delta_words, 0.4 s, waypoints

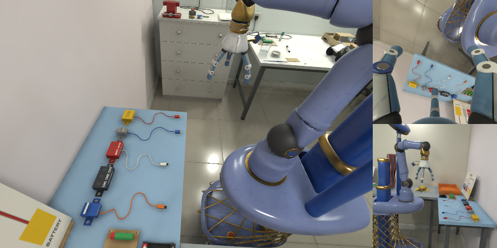R 178 335 604, 0 100 0, -13 0 -99, 139, tips 0 -78 147, 67 39 147, -67 39 147. Base. Camera 635, 4 72 69, 100 -6 0

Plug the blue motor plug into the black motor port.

R left 44 down 46 near 11 tipnear 1 cw 18 tipleft 1 close 30t500514500i484491500m516491500 B500500500
